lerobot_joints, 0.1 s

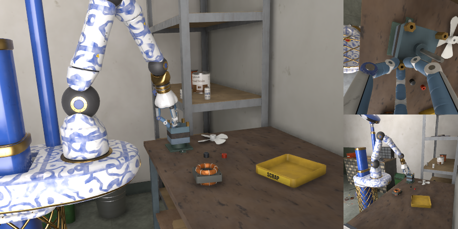R joints 4 14 38 132 -14 21 60, 390 215 118, 21 20 -96, 95 -29 14, 8, tips 0 -11 147, 11 7 147, -11 6 147. Torso joints 513. Base. Camera 117 -959 420, 22 95 -21, 97 -24 -5
{"j1.pos": 4.2, "j2.pos": 13.9, "j3.pos": 37.8, "j4.pos": 132.3, "j5.pos": -13.6, "j6.pos": 20.8, "j7.pos": 59.6, "grip.pos": 6, "thumb_x.pos": 0.0, "thumb_y.pos": -11.1, "thumb_z.pos": 146.7, "index_x.pos": 10.9, "index_y.pos": 7.5, "index_z.pos": 146.6, "middle_x.pos": -10.6, "middle_y.pos": 6.2, "middle_z.pos": 146.9, "t1.pos": 513.4, "forward.pos": 0.0, "left.pos": 0.0, "turn_left.pos": 0.0}

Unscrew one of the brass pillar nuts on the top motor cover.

{"j1.pos": 11.6, "j2.pos": 15.6, "j3.pos": 46.1, "j4.pos": 132.2, "j5.pos": -21.6, "j6.pos": 21.4, "j7.pos": 36.6, "grip.pos": 0, "thumb_x.pos": 0.0, "thumb_y.pos": 0.6, "thumb_z.pos": 141.0, "index_x.pos": -2.0, "index_y.pos": -2.6, "index_z.pos": 137.6, "middle_x.pos": 4.4, "middle_y.pos": -1.8, "middle_z.pos": 138.6, "t1.pos": 513.2, "forward.pos": 0.0, "left.pos": 0.0, "turn_left.pos": 0.0}
